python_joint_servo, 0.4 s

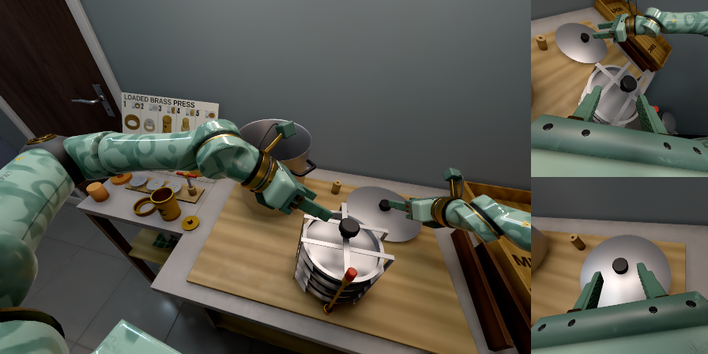R joints 90 40 -114 81 -131 19 39, 653 -194 938, 66 37 -65, 50 -87 1, 56. L joints 76 51 -74 131 -123 54 19, 413 37 1095, 29 -75 -60, -79 -54 29, 58. Torso joints 367. Base. Camera 133 31 1410, 68 27 -68, 37 -93 0
right.servo_j([1.570, 0.696, -1.995, 1.418, -2.294, 0.329, 0.672])
right.gripper.move(0.056)
left.servo_j([1.326, 0.885, -1.287, 2.284, -2.142, 0.937, 0.333])
left.gripper.move(0.058)
torso.move(0.367)
base.move(0.000, 0.000, 0.000)

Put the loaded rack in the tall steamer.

right.servo_j([1.573, 0.697, -1.995, 1.421, -2.293, 0.330, 0.671])
left.servo_j([1.581, 0.710, -1.491, 2.267, -2.247, 1.082, 0.399])
torso.move(0.366)
